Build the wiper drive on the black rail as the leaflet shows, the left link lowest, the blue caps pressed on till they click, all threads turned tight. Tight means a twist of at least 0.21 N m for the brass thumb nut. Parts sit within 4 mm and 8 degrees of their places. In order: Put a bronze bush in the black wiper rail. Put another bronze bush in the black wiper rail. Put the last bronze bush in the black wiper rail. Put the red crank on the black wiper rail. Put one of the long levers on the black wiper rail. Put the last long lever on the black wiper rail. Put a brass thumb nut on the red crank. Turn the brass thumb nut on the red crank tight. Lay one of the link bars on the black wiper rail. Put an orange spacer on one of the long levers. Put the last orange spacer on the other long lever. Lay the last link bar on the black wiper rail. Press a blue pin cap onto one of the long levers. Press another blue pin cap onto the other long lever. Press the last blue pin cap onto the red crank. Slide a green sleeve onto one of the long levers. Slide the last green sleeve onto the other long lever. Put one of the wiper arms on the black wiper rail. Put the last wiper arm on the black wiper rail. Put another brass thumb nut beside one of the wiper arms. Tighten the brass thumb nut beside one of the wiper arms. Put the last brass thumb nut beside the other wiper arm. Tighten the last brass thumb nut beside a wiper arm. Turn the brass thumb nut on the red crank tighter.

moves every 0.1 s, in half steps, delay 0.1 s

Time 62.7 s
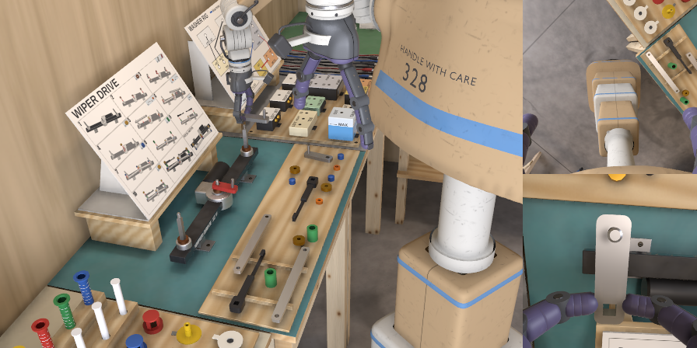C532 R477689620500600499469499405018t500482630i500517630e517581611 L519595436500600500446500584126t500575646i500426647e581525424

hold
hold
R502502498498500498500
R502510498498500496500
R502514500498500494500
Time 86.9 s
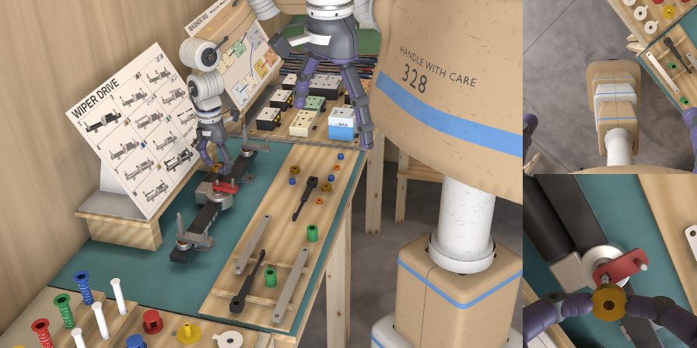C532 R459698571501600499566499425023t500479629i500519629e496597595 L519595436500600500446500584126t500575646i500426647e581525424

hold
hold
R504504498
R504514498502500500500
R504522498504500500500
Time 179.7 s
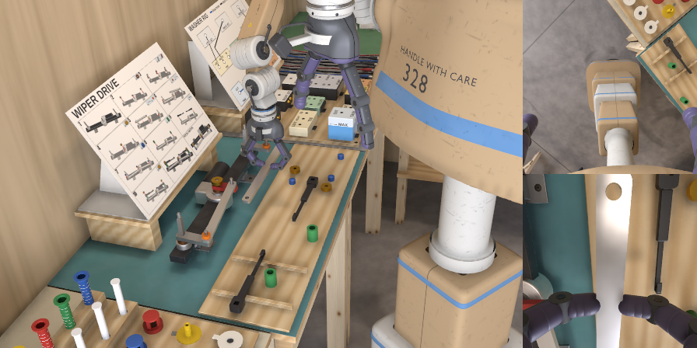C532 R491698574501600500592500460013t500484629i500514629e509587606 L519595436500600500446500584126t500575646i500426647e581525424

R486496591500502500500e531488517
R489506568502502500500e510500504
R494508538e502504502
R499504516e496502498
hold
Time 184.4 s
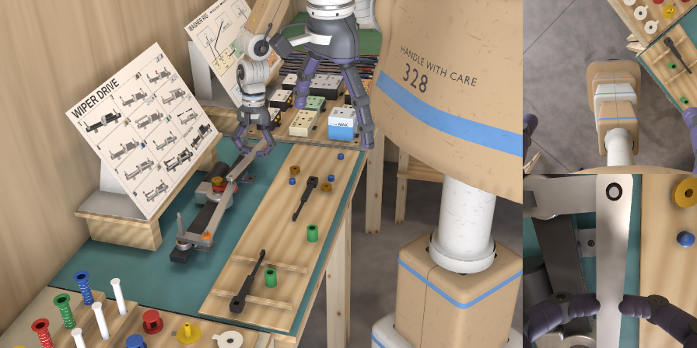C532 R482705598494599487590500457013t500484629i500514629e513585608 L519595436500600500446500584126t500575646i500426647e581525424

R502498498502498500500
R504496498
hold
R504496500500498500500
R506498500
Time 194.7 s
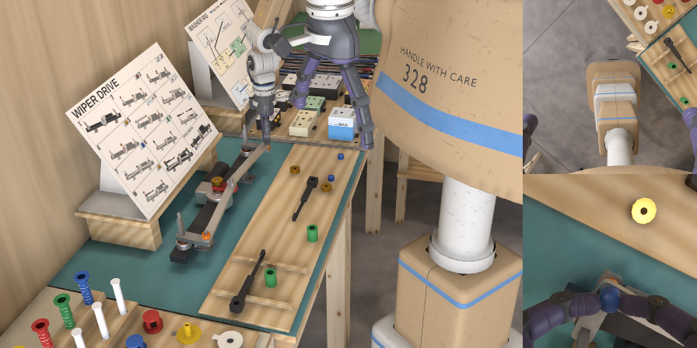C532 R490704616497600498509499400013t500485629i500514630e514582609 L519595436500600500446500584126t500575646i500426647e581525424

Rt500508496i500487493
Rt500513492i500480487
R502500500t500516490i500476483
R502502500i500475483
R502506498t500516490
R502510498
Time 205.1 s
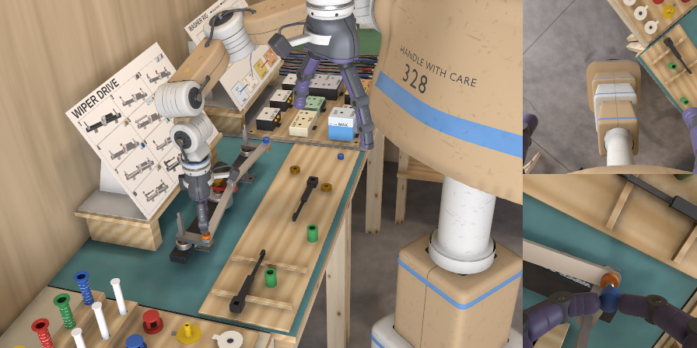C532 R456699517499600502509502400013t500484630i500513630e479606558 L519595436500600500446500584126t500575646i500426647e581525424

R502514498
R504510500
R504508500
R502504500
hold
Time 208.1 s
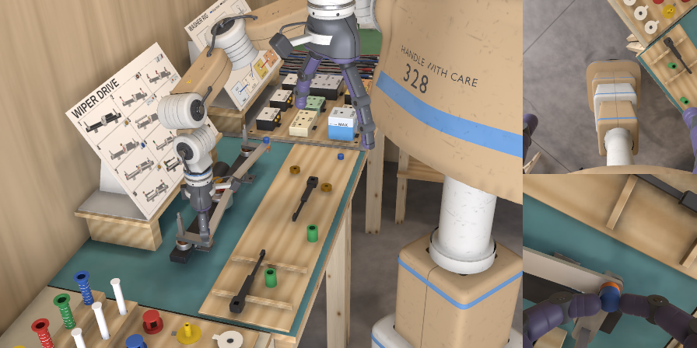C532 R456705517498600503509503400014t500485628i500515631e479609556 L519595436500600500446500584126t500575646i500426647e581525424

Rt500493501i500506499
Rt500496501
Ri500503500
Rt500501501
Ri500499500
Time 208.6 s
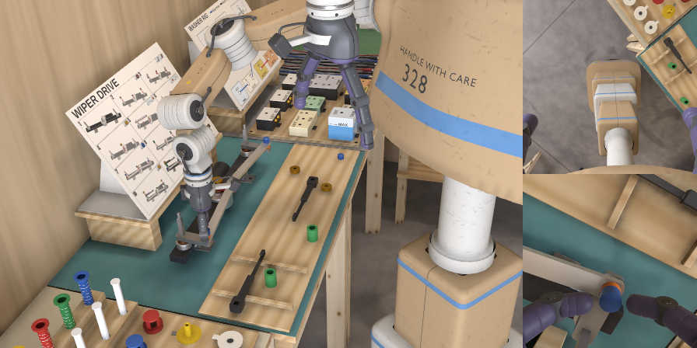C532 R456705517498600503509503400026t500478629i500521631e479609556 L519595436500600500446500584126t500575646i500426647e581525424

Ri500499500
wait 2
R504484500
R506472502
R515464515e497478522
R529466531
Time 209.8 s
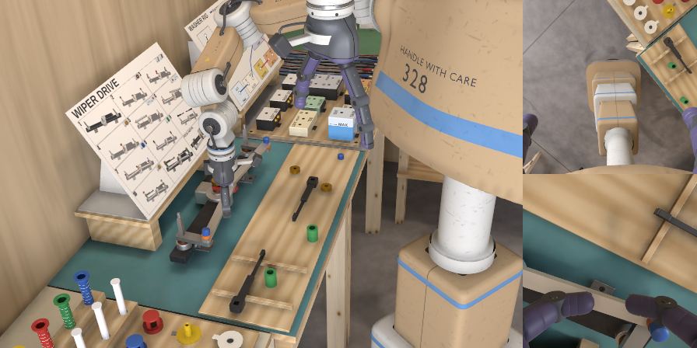C532 R470700534497600503509503400024t500479630i500520631e485604577 L519595437500600500446500584126t500575646i500426647e581525424

R582512596
R582512598
R580512597
R582512600498500498500
R582512600
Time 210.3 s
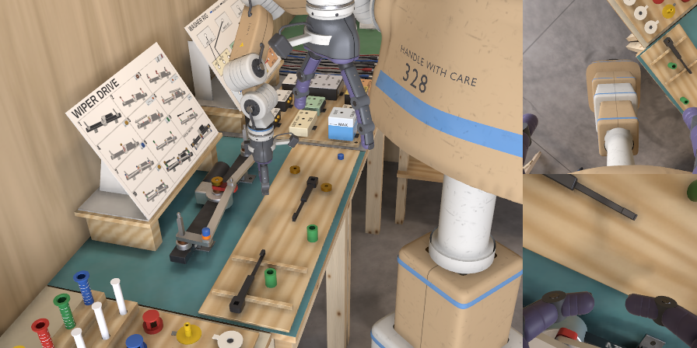C532 R491704560498600502509503400024t500479630i500520631e499596598 L519595436500600500446500584126t500575646i500426647e581525424

R580512597
R580512597t500499500i500501500
R578510595498500500500
R580510597
R582512598498500500500
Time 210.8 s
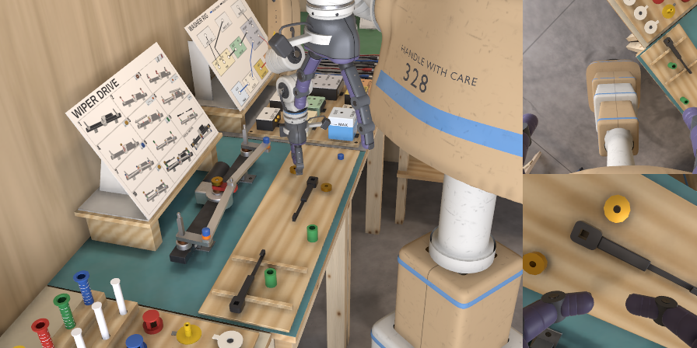C532 R512708586499600502509502400025t500479630i500521631e509585606 L519595436500600500446500584126t500575646i500426647e580525424

R580512599
R578512597
R576512593
R569516581498500500500
R557520567e518560501
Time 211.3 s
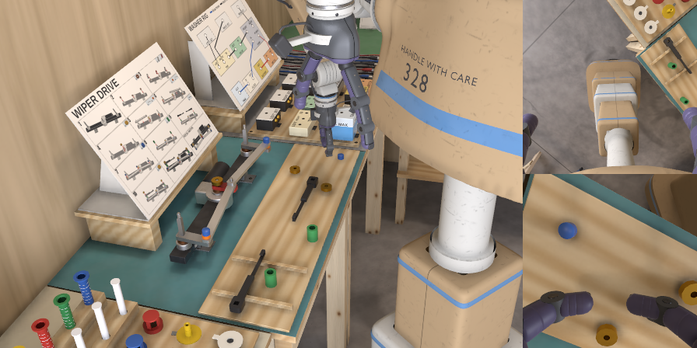C532 R533712612500600501509501400026t500478630i500521631e510591607 L519595436500600500446500584126t500575646i500426647e580525424

R540518544
R529512529
R514506511
R506500502
hold
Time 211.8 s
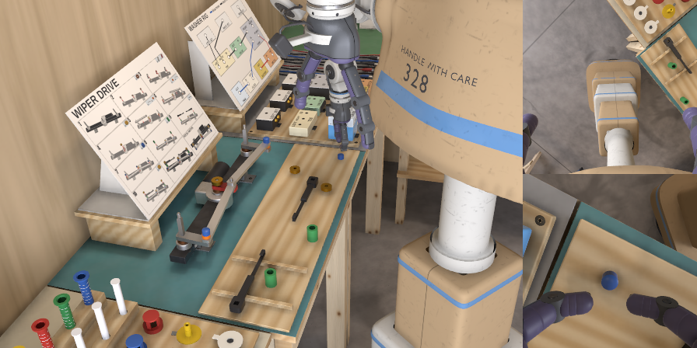C532 R543716623500600500509500400026t500478630i500521631e514602607 L519595436500600500446500584126t500575646i500426647e580525424

hold
R502508500
R502520500
R504532498
R504538498
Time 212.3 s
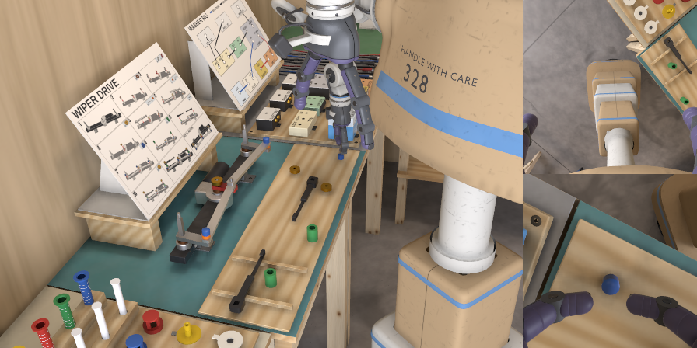C532 R542720624500600500509500400026t500478630i500521631e515604607 L519595436500600500446500584126t500575646i500426647e580525424

R502532500
R502518500
R502506498
hold
hold
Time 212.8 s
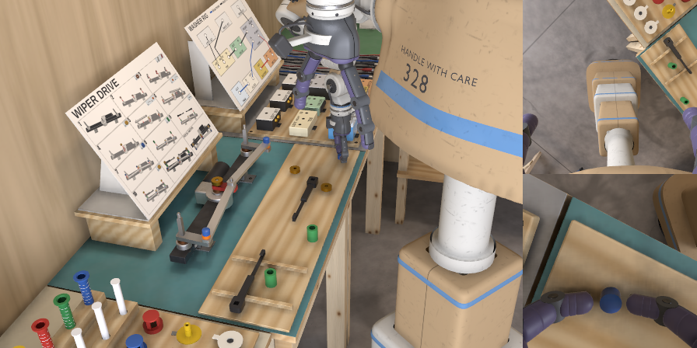C532 R543726624500600500509500400026t500478630i500521631e517610605 L519595436500600500446500584126t500575646i500426647e580525424

Rt500505500i500495500
hold
Rt500505500i500495500
Rt500503500i500495500
Ri500495500
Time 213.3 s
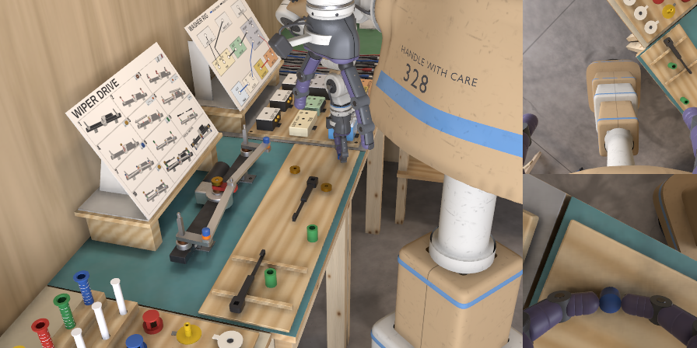C532 R543726623500600500509500400016t500484630i500516631e517610605 L519595436500600500446500584126t500575646i500426647e580525424

Rt500499499i500498498
R502498500t500502497i500494496
Rt500505496i500491494
hold
Rt500507497i500490496
hold
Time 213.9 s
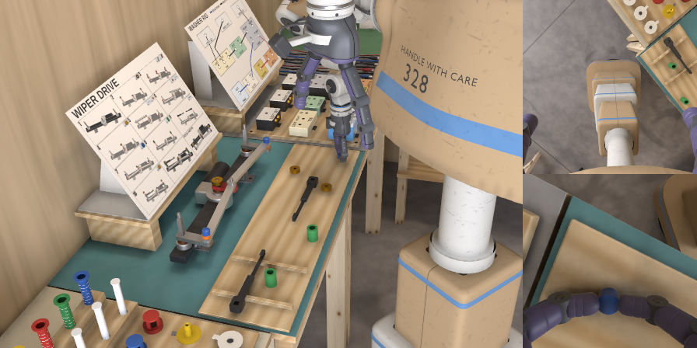C532 R542726624500600500509500400013t500484629i500514629e517610605 L519595436500600500446500584126t500575646i500426647e580525424

Rt500506498
hold
R502494498
R502486498
R498474496
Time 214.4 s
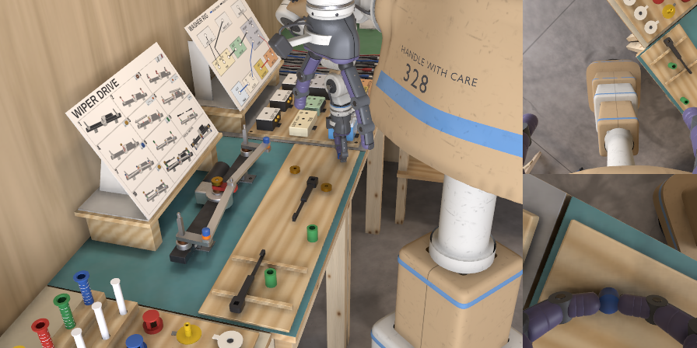C532 R543726623500600500509500400013t500484629i500513630e517610605 L519595436500600500446500584126t500575646i500426647e580525424

R485462485
R465454472
R440454451
R421458437
R411458430
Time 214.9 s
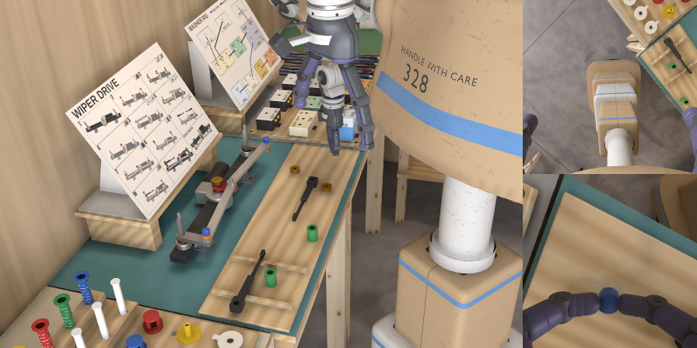C532 R535717618500600501509501400013t500484629i500513630e512597607 L519595436500600500446500584126t500575646i500426647e580525424

R407458428
R409460428
R411460428
R407458428
R409460430
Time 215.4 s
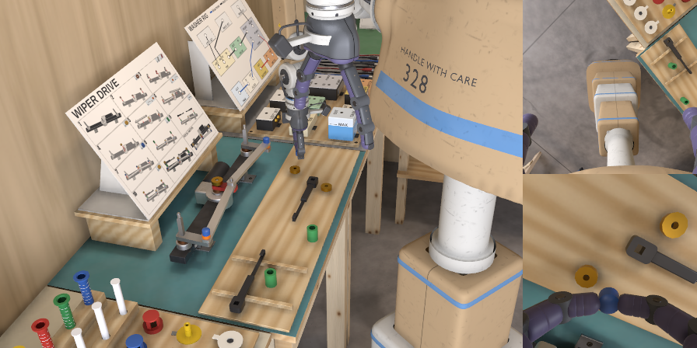C532 R510706599500600500509500400013t500484629i500513630e510580606 L519595436500600500446500584126t500575646i500426647e580525424

R407460428
R409460426
R409458428
R411462430
R423478437
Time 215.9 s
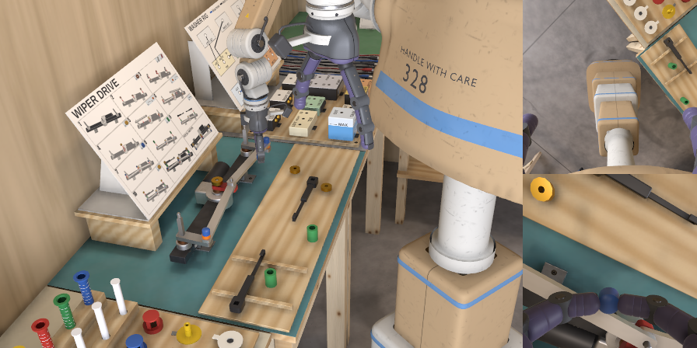C532 R484696580500600500509500400013t500484629i500513630e507582605 L519595436500600500446500584126t500575646i500426647e581525424

R438494447
R458504462
R475508479
R490506490
hold
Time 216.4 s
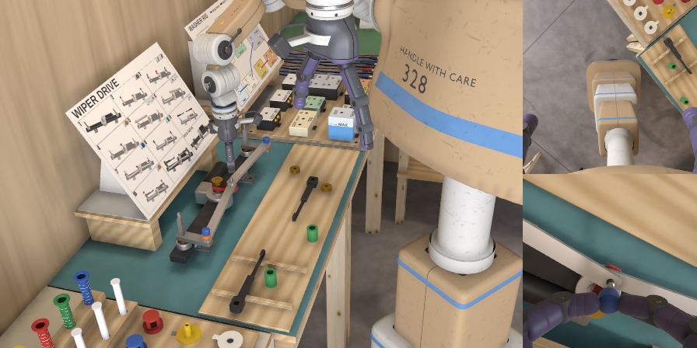C532 R469695568501600500509500400013t500484629i500513630e500594599 L519595436500600500446500584126t500575646i500426647e581525424

hold
hold
hold
hold
R504504500
R504512500
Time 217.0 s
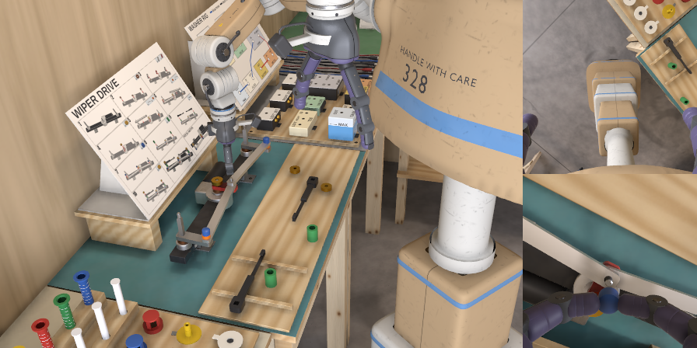C532 R468696568500600500509500400013t500484629i500513630e500595599 L519595436500600500446500584126t500575646i500426647e581525424

R506518500
R506520500500500502500
R504518500
R502514498
R504510498
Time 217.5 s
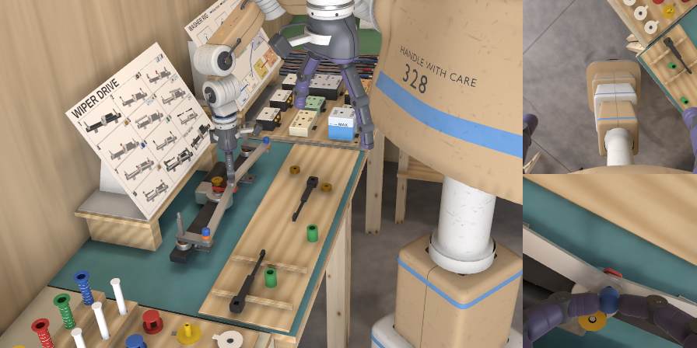C532 R468701568500600500509500400013t500484629i500513630e499597598 L519595436500600500446500584126t500575646i500426647e581525424

R504508498
hold
hold
hold
hold
R504498500t500508496i500487493
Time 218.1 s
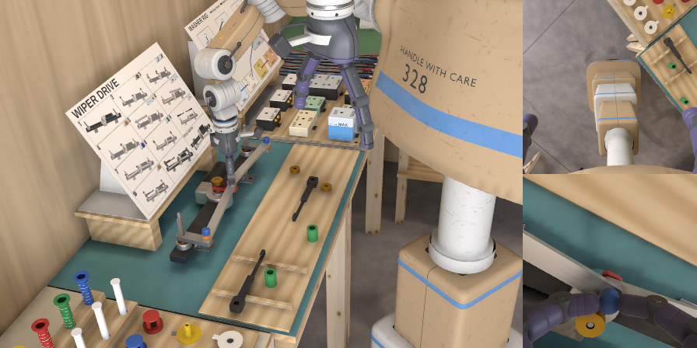C532 R469703568500600500509500400013t500484629i500513630e499599597 L519595436500600500446500584126t500575646i500426647e581525424

R504500500t500513492i500480487
R504502500t500516490i500476483e496502496
R504504500t500517490i500475483e494502494
R504506500
R504508500
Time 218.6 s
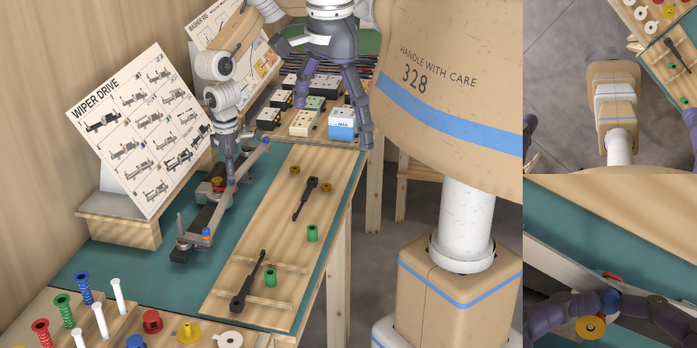C532 R468704568500600500509500400012t500485629i500514630e499599597 L519595436500600500446500584126t500575646i500426647e581525424

hold
R504506500
hold
hold
R504500500
R504496500
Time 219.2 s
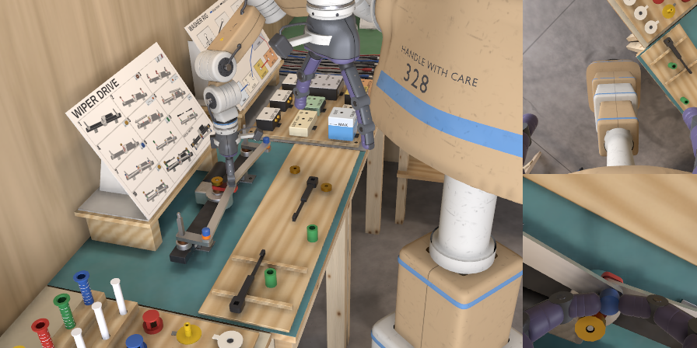C532 R468705568500600500509500400012t500485629i500514630e499599597 L519595436500600500446500584126t500575646i500426647e580525424

R504492500
R504490500
R504490498i500474481
R504490498
hold
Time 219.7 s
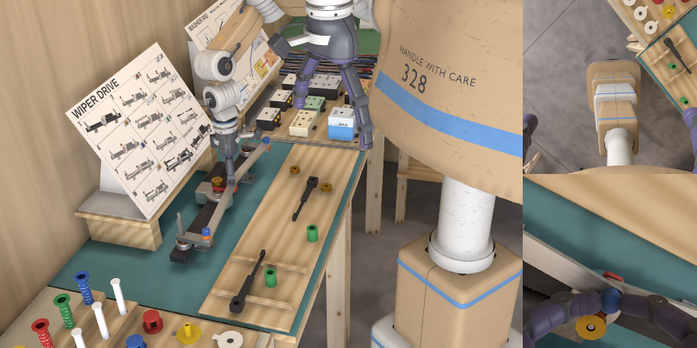C532 R468704568500600500509500400012t500486630i500514631e499598597 L519595436500600500446500584126t500575646i500426647e581525424

hold
R504496498
R504498498t500512492i500479486
Rt500504498i500492497
Rt500499500i500501500
Rt500497500i500503500
R504498500t500495500i500505500
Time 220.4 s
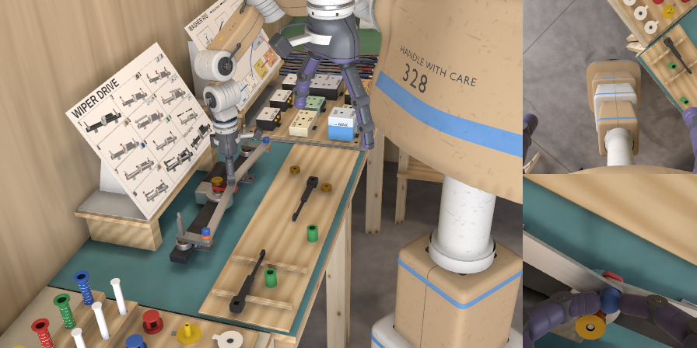C532 R468704568500600500509500400013t500484630i500514631e499599597 L519595436500600500446500584126t500575646i500426647e581525424

Rt500494500i500506500
Rt500496500
Rt500499500i500502500
hold
Rt500501500
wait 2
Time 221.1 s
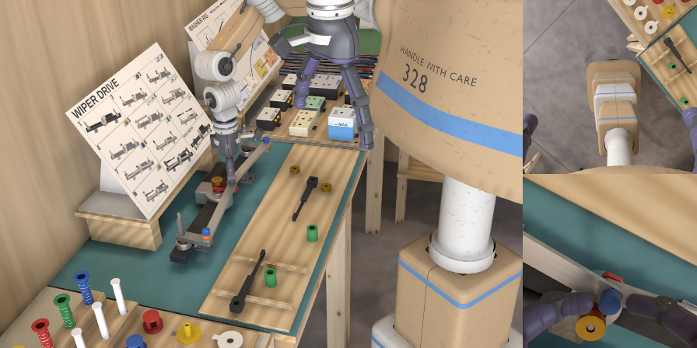C532 R469704568500600500509500400025t500479630i500521631e499599597 L519595436500600500446500584126t500575646i500426647e581525424

R504484498
R506472494
R511466476
R518468453
R528484417500502500500
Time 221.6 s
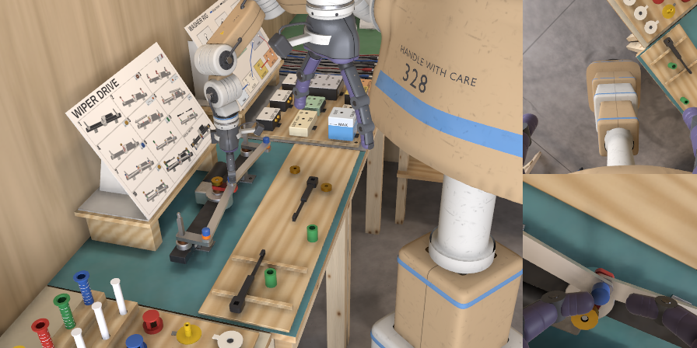C532 R470699565499600500509500400025t500479630i500521631e499597598 L519595436500600500446500584126t500575646i500426647e581525424

R537502391t500495500i500504499
R541512378
R543516374
R543518378t500499500i500502500e460554408
R545520374e453534392
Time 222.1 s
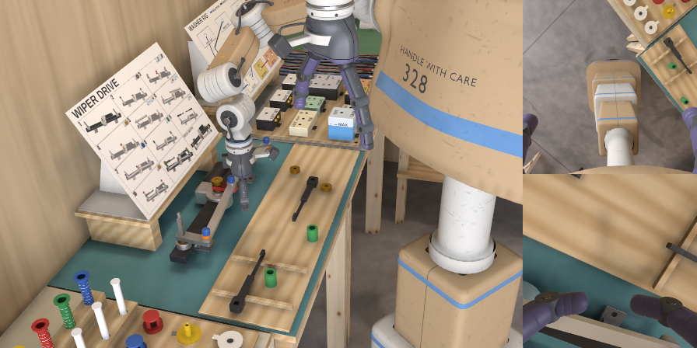C532 R479701535500600500508500400033t500474630i500524630e492610585 L519595436500600500446500584126t500575646i500426647e581525424

R543518376500502500500e455520380
R543518378e461510372
R539520392e477508383
R532522409e494516404
R525520439
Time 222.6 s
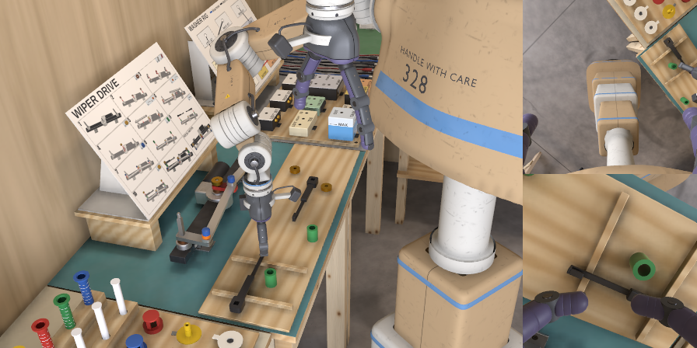C532 R489708504500600500507500400034t500474630i500525630e482616554 L519595436500600500446500584126t500575646i500426647e581525424

R516514463
R509506484
hold
hold
hold
R504506498
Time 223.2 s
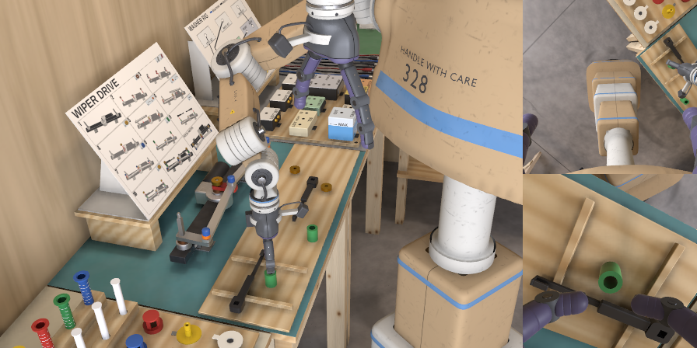C532 R491711497500600500507500400034t500474630i500525630e482619544 L519595436500600500446500584126t500575646i500426647e581525424

R502516500
R502528500
R502538500
R504540500
R504534500
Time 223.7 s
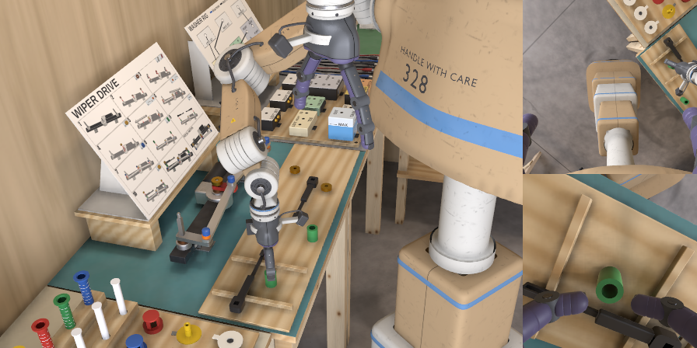C532 R491717497500600500507500400034t500474630i500525630e484622544 L519595436500600500446500584126t500575646i500426647e581525424

R504522500
R502512500
R502504500
hold
hold
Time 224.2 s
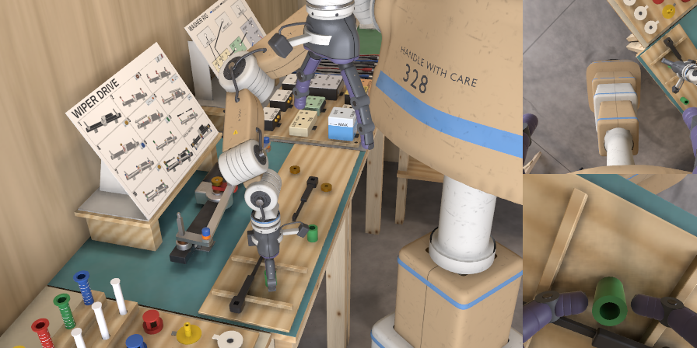C532 R491723497500600500507500400034t500474630i500525630e486625543 L519595436500600500446500584126t500575646i500426647e581525424

Rt500506500i500495500
hold
Rt500505500i500495500
Rt500503500i500495500
Ri500495500
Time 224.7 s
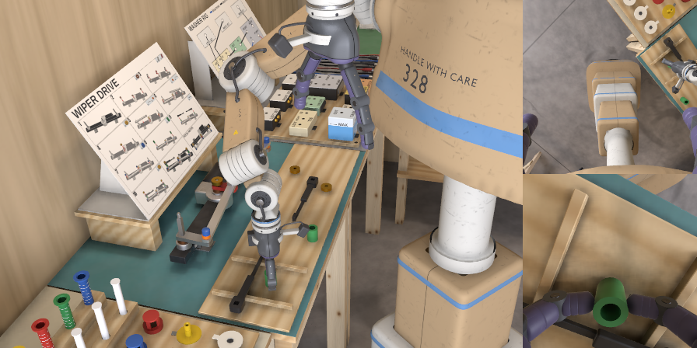C532 R491723497500600500507500400024t500480630i500520630e486625543 L519595436500600500446500584126t500575646i500426647e581525424

Rt500499499i500497499
Rt500502497i500493496
Rt500506495i500488493
Rt500507496
Rt500509497i500487495
